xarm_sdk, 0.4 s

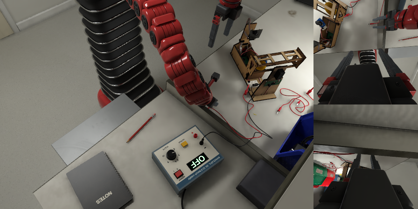R 678 -77 903, 1 60 -80, -100 1 0, 30. L 594 -11 1146, 0 0 -100, 0 -100 0, 80. Camera 906 -629 1684, -40 40 -83, 70 72 1
right.set_servo_cartesian([678.3, -76.6, 903.5, -179.9, 37.1, -90.4])
right.set_gripper_position(320)
left.set_servo_cartesian([594.0, -10.9, 1145.9, -179.9, 0.1, 0.0])
left.set_gripper_position(850)

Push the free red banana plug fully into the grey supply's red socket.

right.set_servo_cartesian([678.9, -73.2, 892.1, -179.9, 37.1, -90.4])
left.set_servo_cartesian([594.0, -11.1, 1146.0, -180.0, 0.1, 0.0])
